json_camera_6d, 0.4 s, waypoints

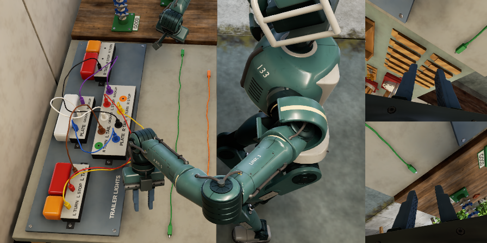R -36 -325 1492, 0 3 100, -90 -44 2, 30. L -113 243 1129, -4 92 40, 96 -8 27, 30. Base. Camera 1214, 0 -57 -83
{"right": {"position": [-0.036, -0.325, 1.492], "rotation": [-0.440, 0.897, -0.030, -0.898, -0.440, 0.018], "gripper": 0.030}, "left": {"position": [-0.113, 0.243, 1.129], "rotation": [-0.282, -0.392, 0.876, 0.959, -0.077, 0.274], "gripper": 0.030}, "base": [0.000, 0.000, 0.000]}

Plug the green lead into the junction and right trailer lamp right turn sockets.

{"right": {"position": [0.001, -0.318, 1.618], "rotation": [-0.066, 0.954, 0.291, -0.997, -0.076, 0.022], "gripper": 0.030}, "left": {"position": [-0.040, 0.311, 1.189], "rotation": [0.015, -0.056, 0.998, 0.999, 0.034, -0.013], "gripper": 0.030}, "base": [0.000, 0.000, 0.000]}
